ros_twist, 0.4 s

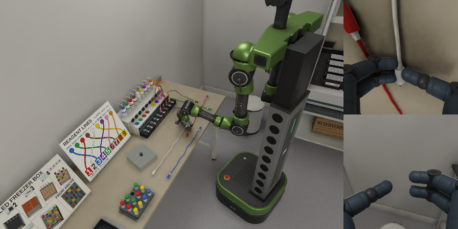R 328 -639 930, 53 -84 -6, -84 -54 8, 22, tips 0 -20 130, 12 19 131, -12 19 131. L 424 304 799, -11 -12 -99, 99 2 -12, 4, tips 0 9 124, 12 -11 129, -12 -11 131. Base. Camera -507 1256 2121, 56 -49 -67, -71 -70 -7

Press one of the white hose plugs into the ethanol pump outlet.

right_twist: {linear: {x: 0.001, y: 0.001, z: 0.000}, angular: {x: 0.00, y: 0.00, z: 0.00}}
right_gripper: {position: 0.022}
right_thumb: {thumb_x: 0.000, thumb_y: 0.000, thumb_z: 0.000}
right_index: {index_x: 0.000, index_y: 0.000, index_z: 0.000}
right_middle: {middle_x: 0.000, middle_y: 0.000, middle_z: 0.000}
left_twist: {linear: {x: 0.000, y: 0.001, z: 0.064}, angular: {x: 0.00, y: 0.00, z: 0.00}}
left_gripper: {position: 0.000}
left_thumb: {thumb_x: 0.000, thumb_y: 0.000, thumb_z: 0.000}
left_index: {index_x: 0.000, index_y: 0.000, index_z: 0.000}
left_middle: {middle_x: 0.000, middle_y: 0.000, middle_z: 0.000}
cmd_vel: {linear: {x: 0.000, y: 0.000}, angular: {z: 0.000}}
